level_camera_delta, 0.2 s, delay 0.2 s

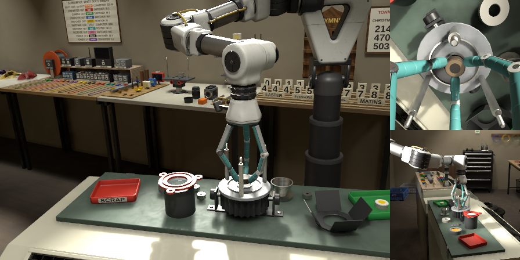R 103 408 831, 0 100 0, 96 0 26, 26, tips 0 -20 199, 17 10 199, -16 10 199. Base. Camera 1364, -2 32 95, 100 5 0

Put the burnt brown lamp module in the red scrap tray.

R493402503500500500485t500512496i483490494m516490494 B500500500
